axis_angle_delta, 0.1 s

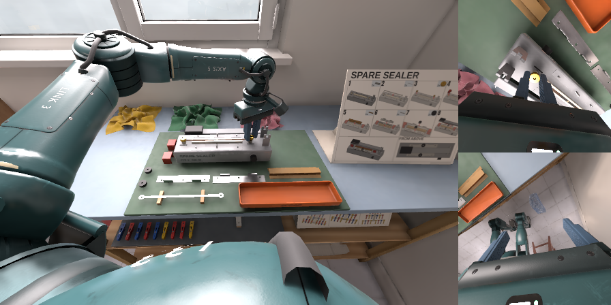R 337 -341 305, 0 1 -100, 0 -100 -1, 110. L 530 86 97, 0 0 -100, -74 67 0, 20. Base. Head 18 45. Camera 107 25 438, 67 22 -71, 31 -95 0

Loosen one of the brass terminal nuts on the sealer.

right position: 0.0 0.0 0.0
left position: 0.0 0.0 0.0; rotation: 0.00 0.00 1.00 28.5; gripper: 0.0
base: 0.0 0.0 0.0
head: -0.1 -0.1
